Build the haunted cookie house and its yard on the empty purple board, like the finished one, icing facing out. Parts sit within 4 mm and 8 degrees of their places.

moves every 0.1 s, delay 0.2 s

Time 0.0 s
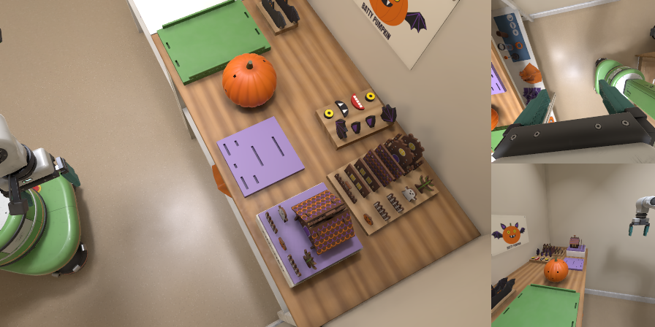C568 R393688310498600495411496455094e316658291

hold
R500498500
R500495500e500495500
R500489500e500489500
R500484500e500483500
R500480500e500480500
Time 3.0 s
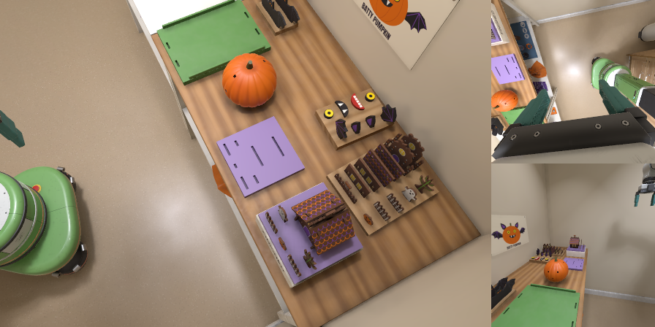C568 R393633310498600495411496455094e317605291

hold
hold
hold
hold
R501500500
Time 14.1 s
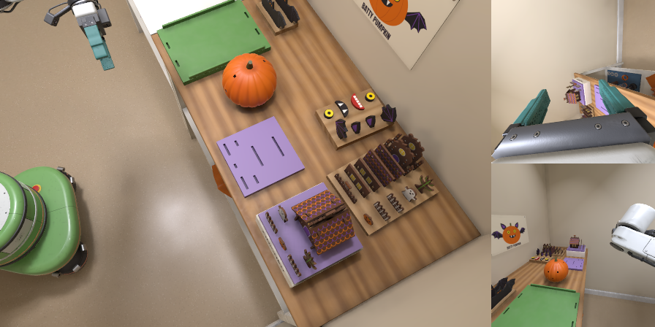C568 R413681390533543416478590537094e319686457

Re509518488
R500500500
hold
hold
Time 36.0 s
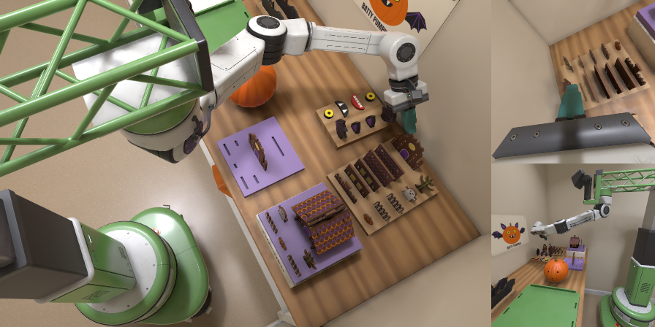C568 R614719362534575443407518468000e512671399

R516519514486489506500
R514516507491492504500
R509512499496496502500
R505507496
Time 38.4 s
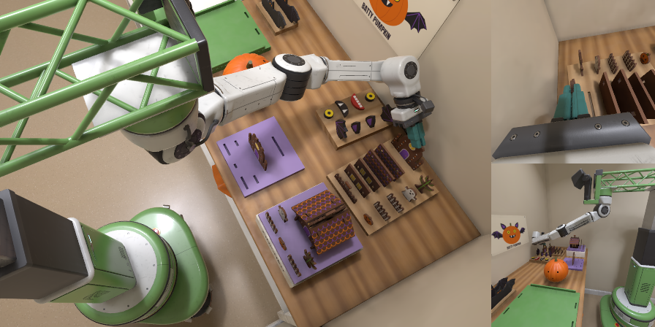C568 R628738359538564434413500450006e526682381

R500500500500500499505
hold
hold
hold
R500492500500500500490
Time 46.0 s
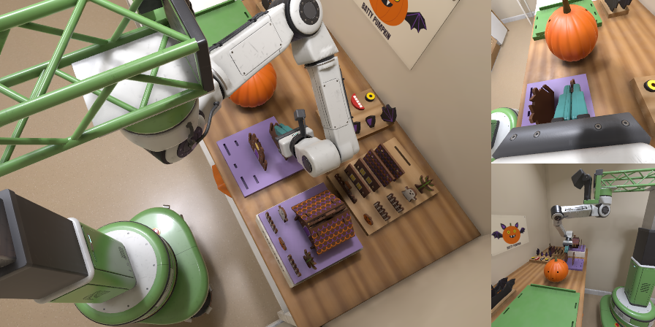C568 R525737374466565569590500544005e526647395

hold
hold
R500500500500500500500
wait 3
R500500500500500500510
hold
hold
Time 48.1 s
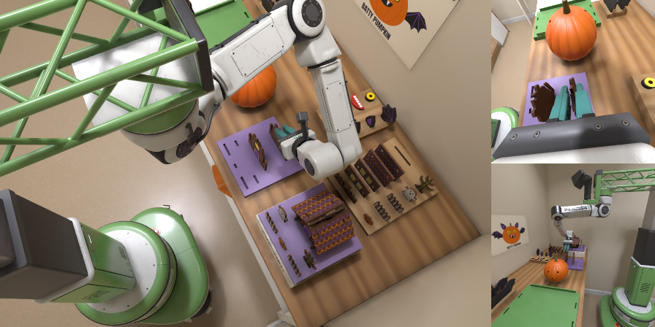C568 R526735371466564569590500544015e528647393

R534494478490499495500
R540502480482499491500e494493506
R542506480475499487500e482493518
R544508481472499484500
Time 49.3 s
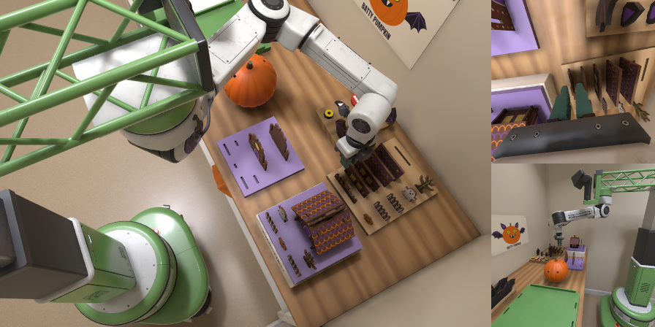C568 R575736345507599487587500549015e511656404

R512513494
R504509497e503503497
hold
hold
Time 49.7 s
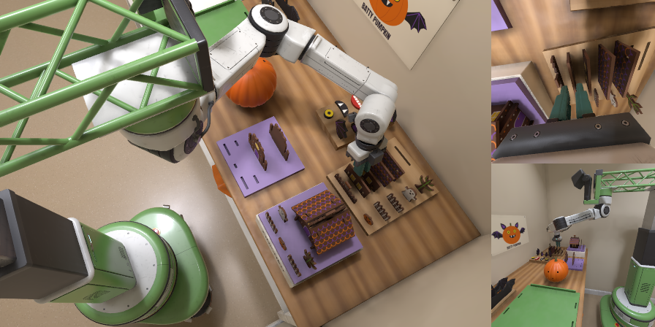C568 R584741341513596477587500549015e511666402

hold
hold
R500507498
R501515496
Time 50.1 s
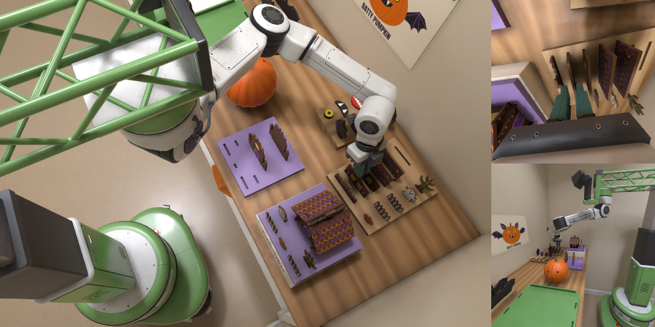C568 R584741341513597477587500549015e512665402

R502521495
R503522495501499500496
R502519496
R502513497500500500500
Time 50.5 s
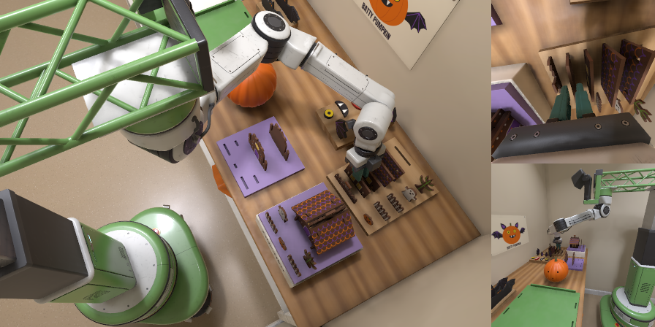C568 R585748339513597477587500549015e512669400

R501508498
R500504499
R500501499500500500497
R500500500
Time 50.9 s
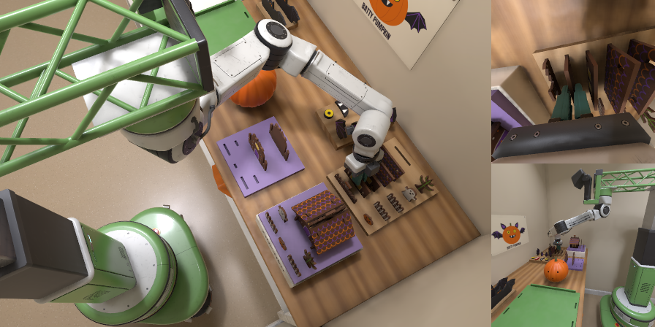C568 R585753338513597478587500549011e514673397

R500500500500500500497
hold
hold
R500499500500500500505
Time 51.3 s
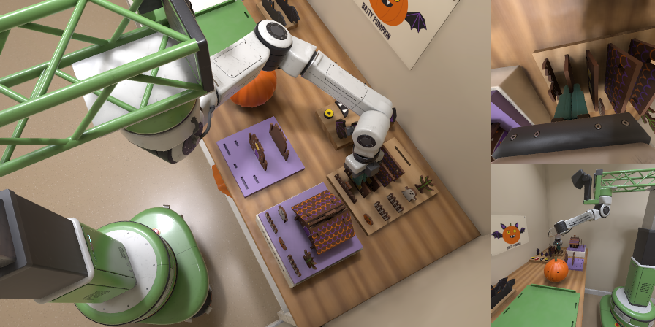C568 R585754338513597478587500549005e514673397

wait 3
R500492500500500500492
R499483500e500488505
R496470502e498481509
R490461505500501500500e493475514
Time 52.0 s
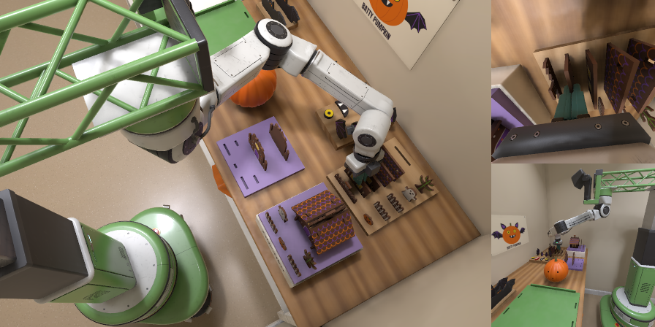C568 R585751338513597478587500549005e514672397

R479457511501508500500
R469459516503515500500
R464465519504523501500
R461471520504529501500
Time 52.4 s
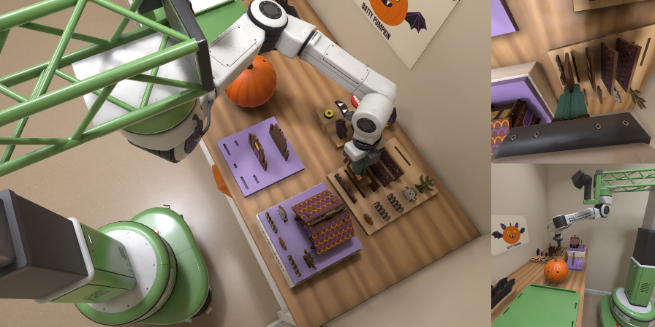C568 R579735341512597478590499543005e510663403

R460477521504532501500e474477516
R459479521503532502500e473481514
R458481521502532502500e470494511
R458483521501533502500e465507510
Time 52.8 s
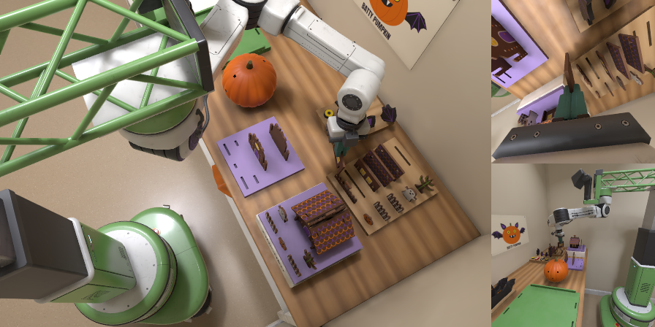C568 R563724350503598481600498503005e499652411

R458485522500533502500e463509509
R458485522500532502500e464502508
R457486522499532502500e463498507
R457488522498532503500e463501505
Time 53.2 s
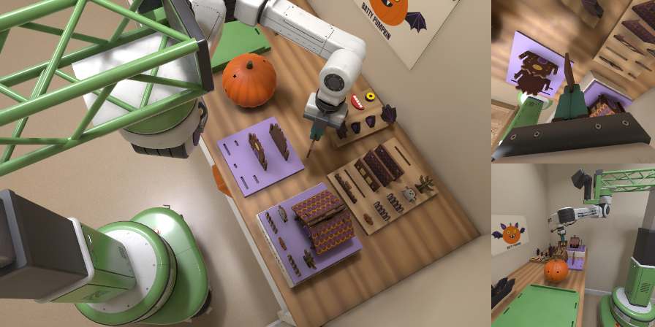C568 R545717359492598484590500457005e485652416

R455493523497532503500e461505502
R454499524497530503500e459506500
R458509522497523503500
R464518519498516502500
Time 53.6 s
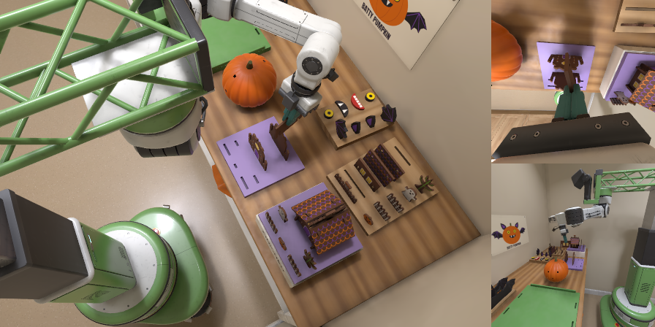C568 R526713368482597487562501421005e468653418

R474527514499508501500
R484532508500503501500
R493528504
R498519501500500500500
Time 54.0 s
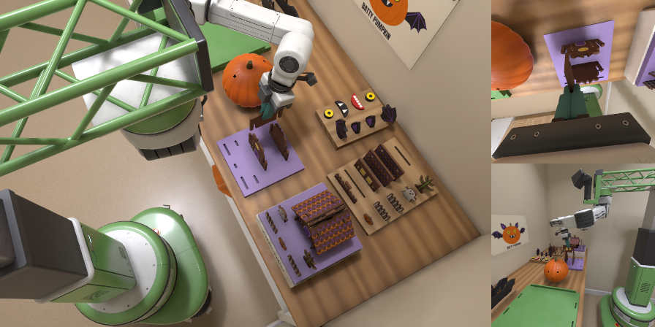C568 R514719375478597488545500411005e452656416

R499509500
R500503500
hold
hold
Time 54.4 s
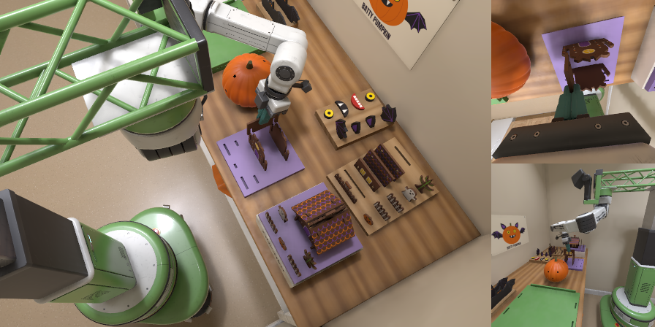C568 R512728376477597488545500411005e450661415

R500501500
R501504500
R501509500
R500513500
R499517499
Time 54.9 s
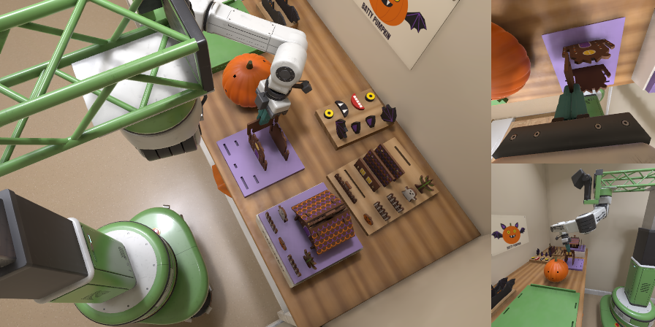C568 R512729376477597488545500411005e450661415

R500519499
R500521500
R500522500
R500522500
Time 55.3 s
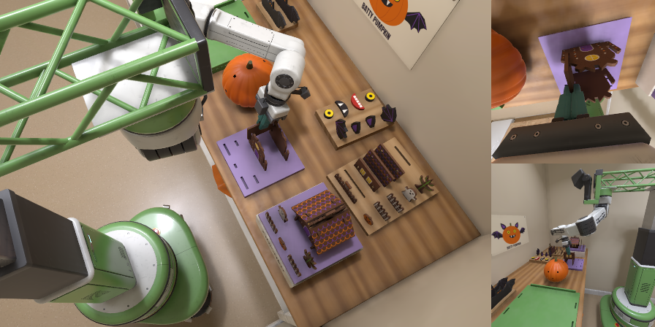C568 R512736376477597488545500411005e450665414

R500520500
R500516500
R500513500
R500510500
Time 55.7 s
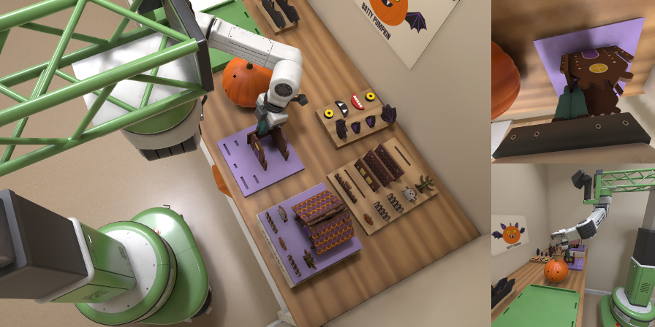C568 R512745376477597488545500411005e451670413

R500507500
R500504500
hold
hold
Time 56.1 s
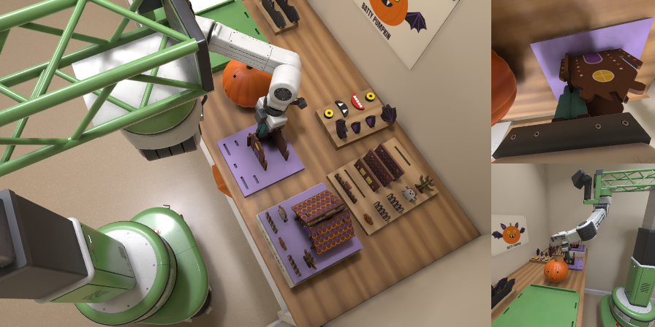C568 R512750376477597488545500411005e451672412

R500500500500500500510
hold
hold
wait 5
R500500499
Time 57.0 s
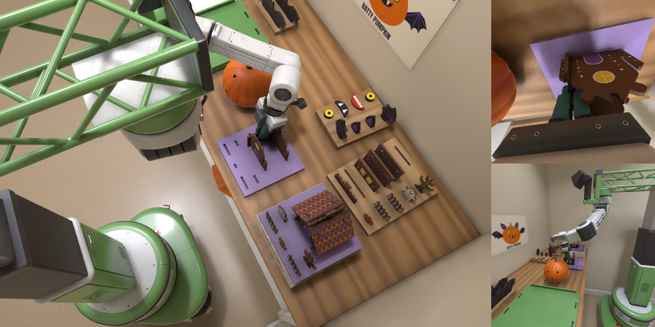C568 R512751376477597488545500411015e451673412

hold
hold
hold
R501493501
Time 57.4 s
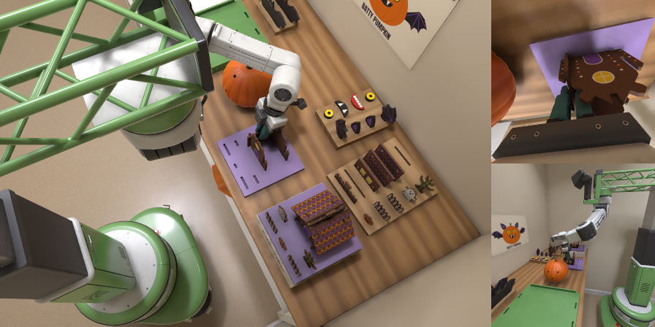C568 R512751376477597488545500411015e451673412

R503484502
R505472503
R506462503
R505453502
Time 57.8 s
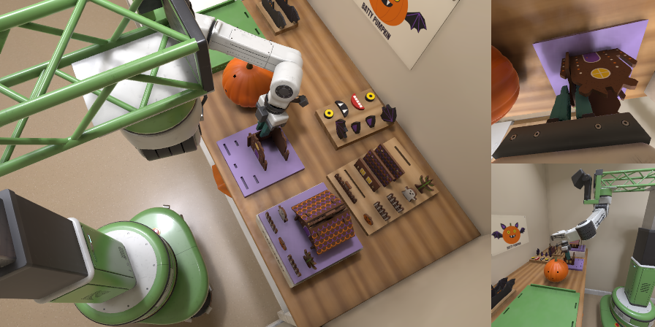C568 R513746377477597488545500411015e451671412

R503448501e503470508
R501446500501499500500e501468508
R501446499501496500500e499473506
R503448498501491499500e499486502
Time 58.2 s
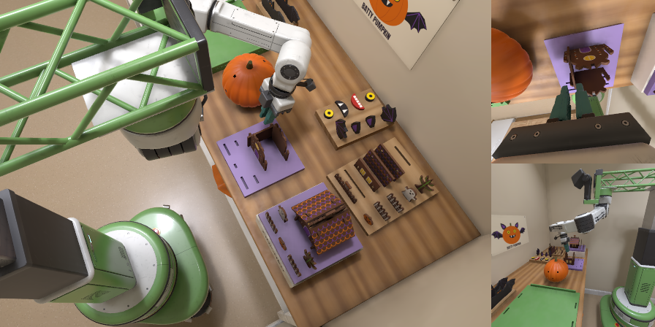C568 R515726377477597489545500411015e452661415

R507451497501487499500e500493502
R514460494502483499500e512494502
R523471490502481499500e524498502
R534485485502478498500e532501502
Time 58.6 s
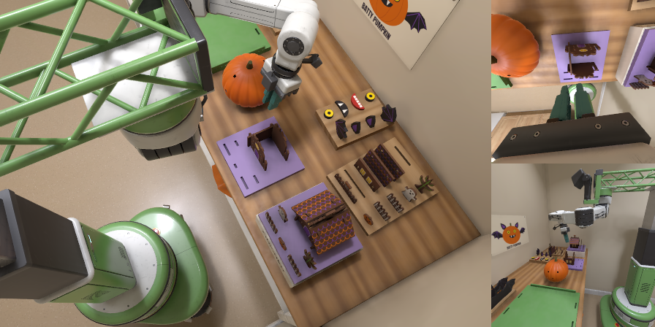C568 R517705376481597488557501418015e452653417

R541498481502476498500e539499501
R546510479502474498500e542501499
R547518479501473498500e541507496
R546523480500472498500
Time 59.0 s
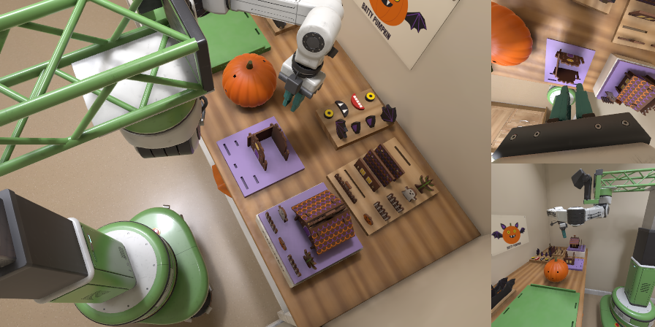C568 R529700371486598486578502437015e465652418

R545525480500472498500
R545527480500472498500
R544528480499472498500
R544528481498471498500
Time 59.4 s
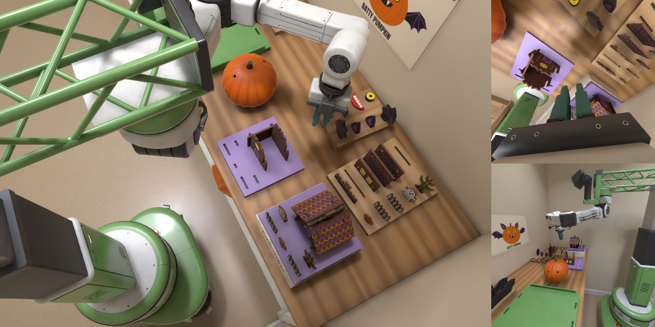C568 R551710361496598483597500477015e482657415

R544528481498472499500
R544528481497472499500e528520483
R544529481496473499500e528519481
R544529481497477499500
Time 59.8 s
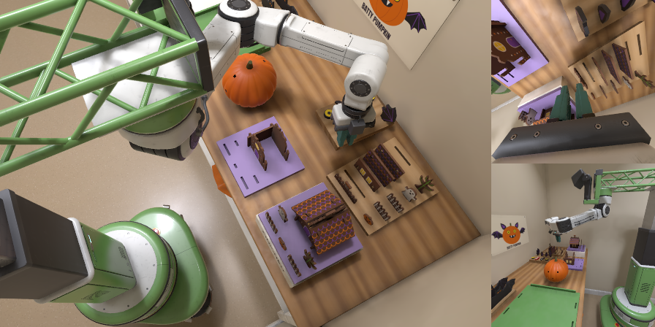C568 R567720354503598480599499513015e495667409

R542528481498483499500
R535527484498489499500
R527526487499494499500
R516521492
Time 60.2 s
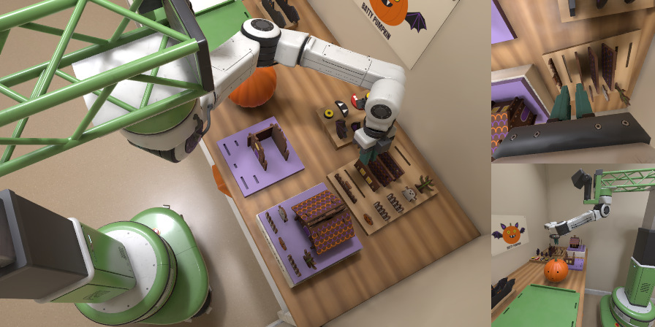C568 R588733345511597478589500546015e508674400

R508515495
R502508499
hold
hold
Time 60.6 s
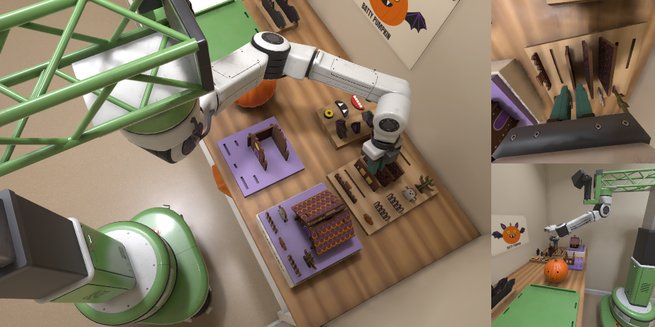C568 R594741342512597478587500549015e514679394

hold
R501507498
R502515496
R503521495e503508493
R503522495500499500496e503507493
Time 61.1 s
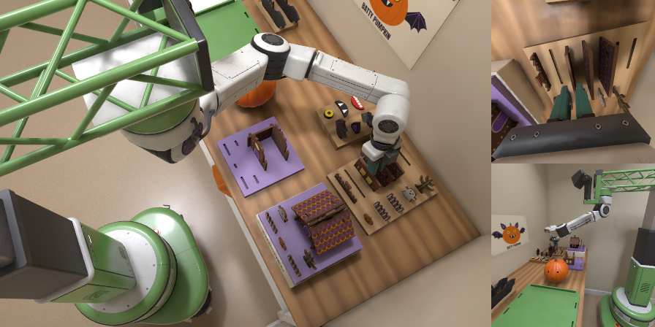C568 R594742342513597478587500549015e514680393

R502519495
R501513496
R501507498
R501504500500500500497
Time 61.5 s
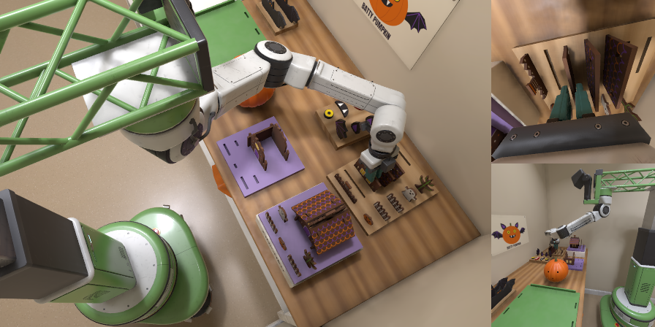C568 R595750340513597478587500550015e515683390

hold
R500501500500500500497
hold
hold
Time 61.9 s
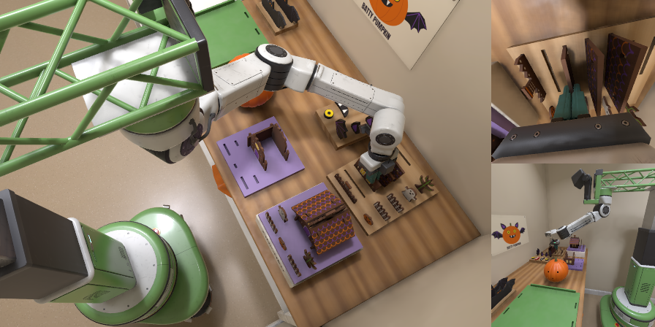C568 R596753339513597478587500550006e515684389

R500493500
R499485500
R499471500
R498460499
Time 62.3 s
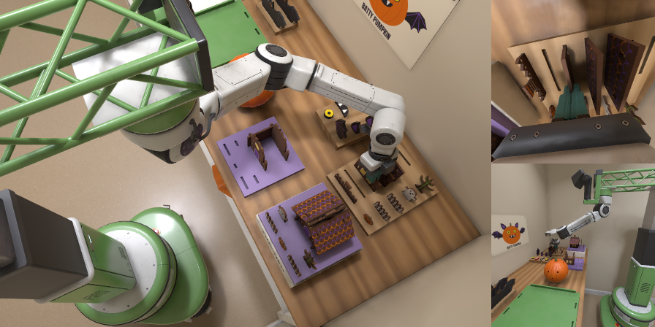C568 R596753339513597478587500550005e515684390

R495452498500499500500e502476513
R490449497500496501500
R483451495501489502500
R475457493502482503500
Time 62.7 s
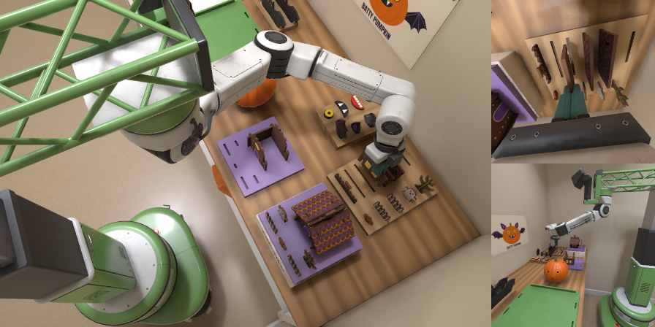C568 R594735339513597478586500551005e516677394

R467469490502476503500
R460481488502472503500e489493510
R455492488502470503500e486500509
R452500490502470502500e484507507
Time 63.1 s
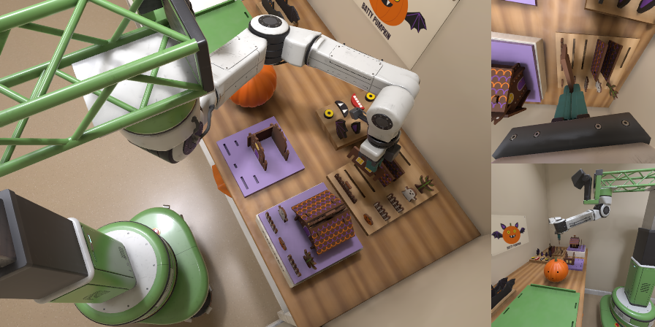C568 R582719335515598485568501573005e513670399

R451505495501470501500e479513507
R451506502501469501500
R452506511501469500500
R454506519501469499500
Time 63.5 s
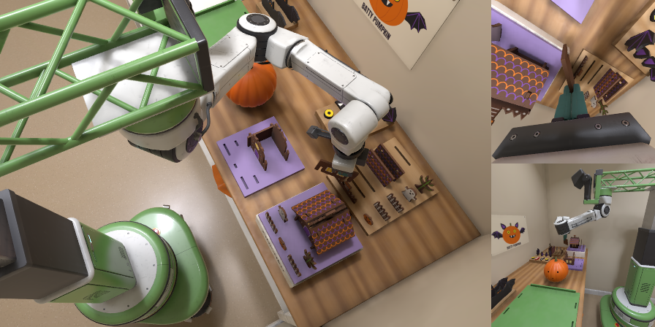C568 R562719332519598494530500595005e506672402

R457506527501469498500e454511512
R460506532500470498500e451495517
R463505537500472497500e445490517
R464506538500476497500e438496511
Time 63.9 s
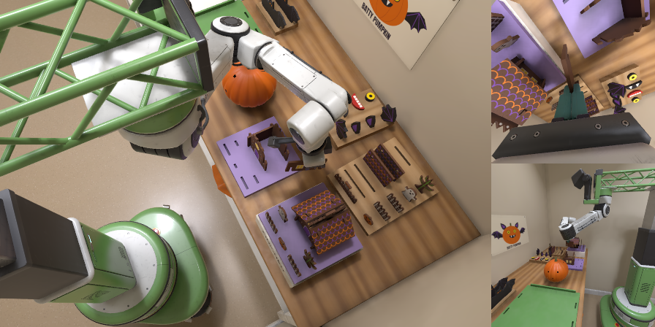C568 R544721341522598504486499599005e490678406

R469508533500484498500e440499505
R475510526500491499500
R485512516
R493512507
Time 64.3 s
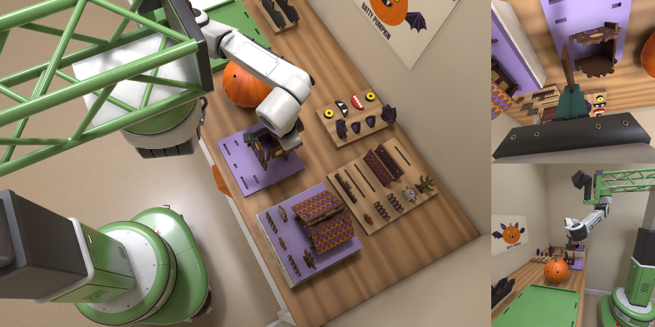C568 R530724356523597511457500590005e465676411

R498507502
hold
R500500500
hold
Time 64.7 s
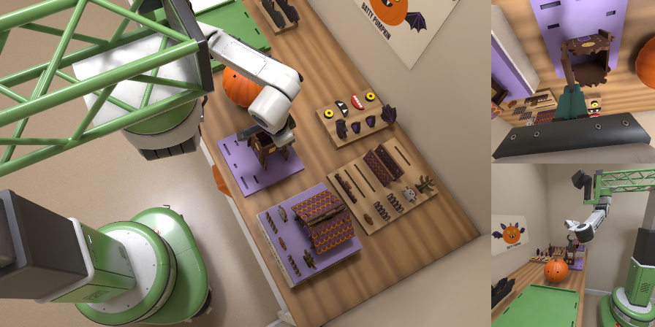C568 R526728359523597511456500590005e455676411

hold
R500501500
R501504500
R501509500
R500513499
R499517499
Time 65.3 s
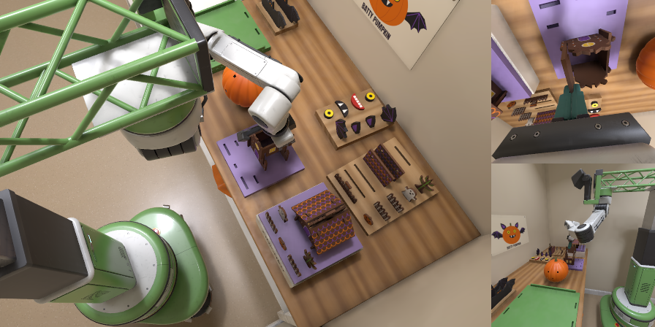C568 R527730359523597511456500590005e454676411

R499519500
R500521500
R500522500
R500522499
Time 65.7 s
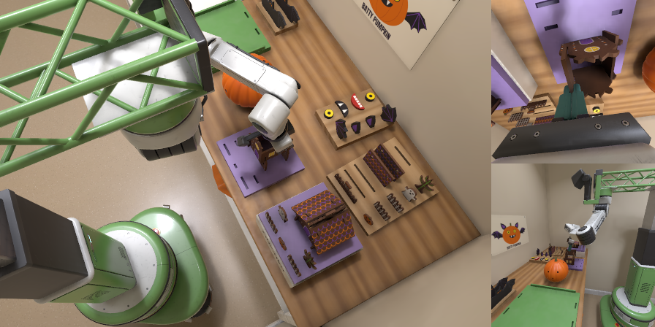C568 R527737359523597511456500590005e453679409

R500520500
R500516500
R499513500
R499510500
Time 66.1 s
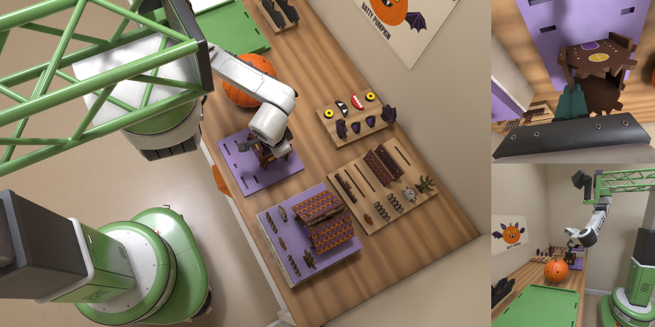C568 R527746359523597511456500590005e451683407

R500507500
R500504500
hold
hold
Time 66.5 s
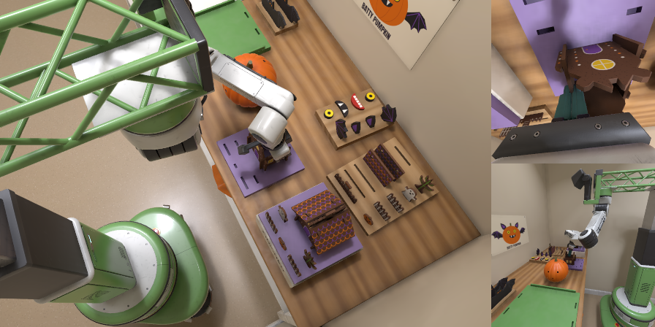C568 R527750359523597511456500590005e450685406

R500501500500500500510
hold
hold
hold
hold
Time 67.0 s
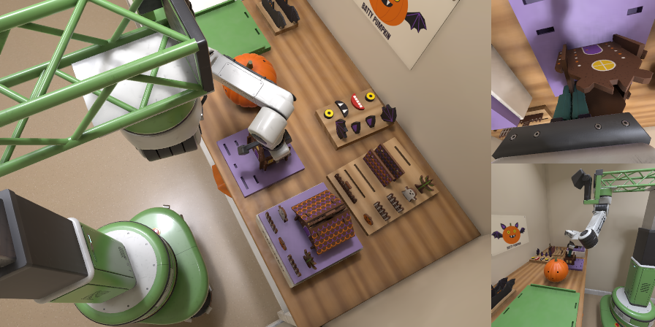C568 R527751359523597511456500590012e450685406

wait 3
R498492499e503494503
R496483498e502491505
R495470497
R494461497
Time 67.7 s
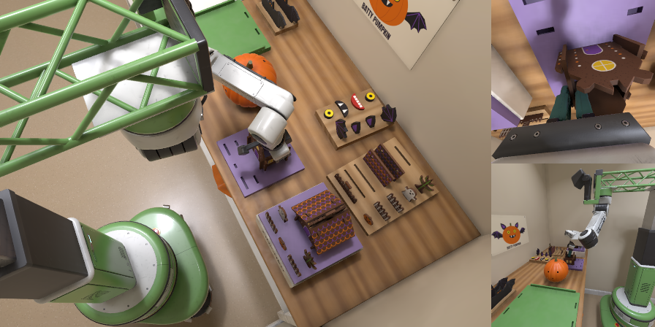C568 R526750359523597511456500590015e451684406

R498461499501502501500
R505467502501504502500
R519477507502508504500
R532487512504513505500
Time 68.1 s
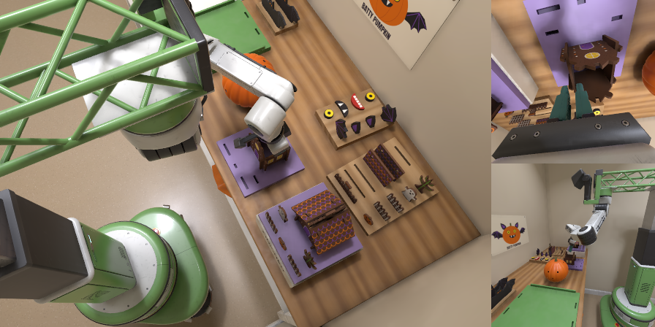C568 R525735358523597512456500590015e452679409

R544495515506521508500
R549499518507527510500e557471506
R552502517507530511500e559471501
R553504514506531512500e558476495
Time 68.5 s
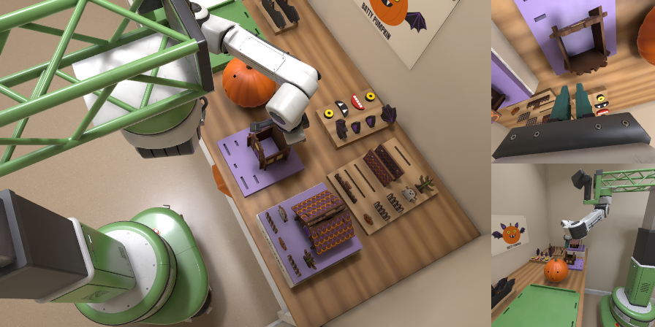C568 R534729361519597513470494595015e468671413

R553505507505531512500e560481488
R553505501505531512500
R552505492504531512500
R551505484503531513500
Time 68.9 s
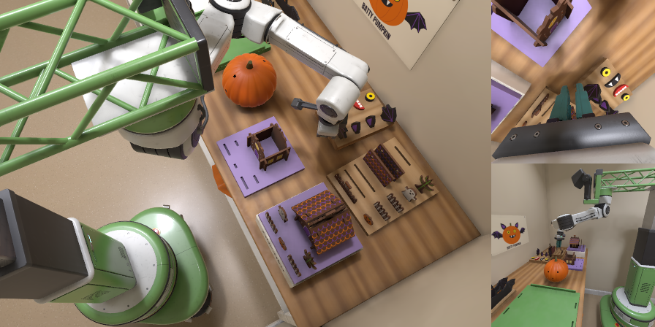C568 R559730368506599516521483596015e493661412

R548505476502531513500
R545505471501531513500
R543505468500527512500e551498454
R541505468500522510500e546498452
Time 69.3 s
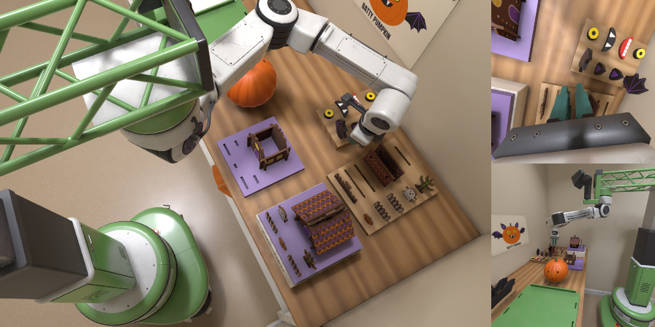C568 R578732363496598519559486579015e519657399

R535507473500514506500
R527510480500507503500
R516513490500503500500
R506513497
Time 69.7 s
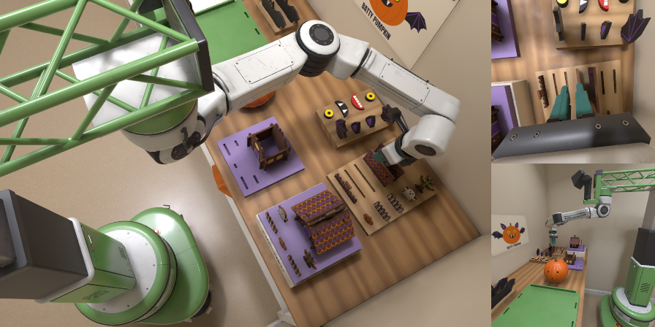C568 R598735349487597522586500552015e538657379

R501509501
hold
R500500500
hold
